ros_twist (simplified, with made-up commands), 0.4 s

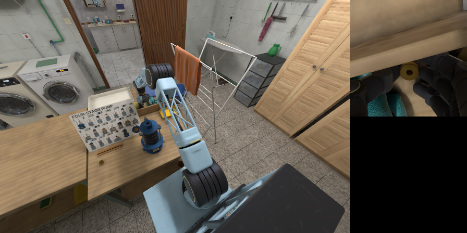R 896 -24 824, 0 0 -100, 41 91 -1, 26, tips 0 -25 176, 30 19 178, 0 25 178, -30 19 178. Base. Camera 8 162 1631, 58 -35 -73, -51 -86 0

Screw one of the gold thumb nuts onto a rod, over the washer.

twist: {linear: {x: 0.000, y: 0.000, z: 0.000}, angular: {x: 0.00, y: 0.00, z: 0.00}}
gripper: {position: 0.009}
thumb: {thumb_x: 0.000, thumb_y: 0.022, thumb_z: -0.009}
index: {index_x: 0.000, index_y: -0.009, index_z: -0.004}
middle: {middle_x: 0.000, middle_y: -0.018, middle_z: -0.005}
ring: {ring_x: 0.000, ring_y: -0.009, ring_z: -0.004}
cmd_vel: {linear: {x: 0.000, y: 0.000}, angular: {z: 0.000}}
